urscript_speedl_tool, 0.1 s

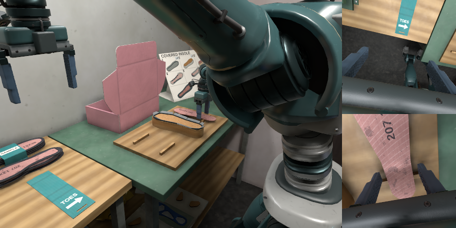R 160 441 1006, 0 100 0, 58 0 82, 68. L -258 144 450, 0 100 0, 56 0 83, 110. Base. Camera 483, 0 40 91, 100 -1 0

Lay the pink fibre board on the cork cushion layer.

speedl(in_tool([0.000, 0.002, 0.017, 0.00, 0.00, 0.00]), a=5) # right
rq_move(97) # right
speedl(in_tool([0.000, 0.000, 0.000, 0.00, 0.00, 0.00]), a=5) # left
rq_move(0) # left
set_base([0.000, 0.000, 0.00])
